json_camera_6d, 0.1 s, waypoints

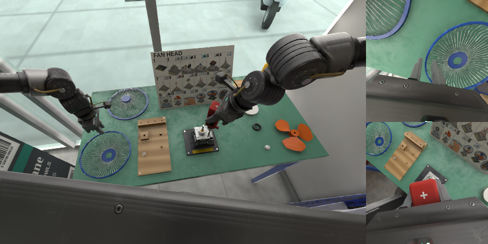R 105 -25 540, -40 26 88, 52 -73 45, 42. L -390 35 716, 0 53 85, 30 81 -50, 24. Camera 695, 0 -53 -85
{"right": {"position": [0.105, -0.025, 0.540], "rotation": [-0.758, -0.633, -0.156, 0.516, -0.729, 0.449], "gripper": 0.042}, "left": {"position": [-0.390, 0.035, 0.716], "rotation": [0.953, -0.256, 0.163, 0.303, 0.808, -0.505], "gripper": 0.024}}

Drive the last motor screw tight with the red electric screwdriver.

{"right": {"position": [0.105, -0.022, 0.544], "rotation": [-0.759, -0.630, -0.162, 0.509, -0.730, 0.457], "gripper": 0.032}, "left": {"position": [-0.390, 0.033, 0.717], "rotation": [0.953, -0.259, 0.161, 0.304, 0.803, -0.512], "gripper": 0.024}}
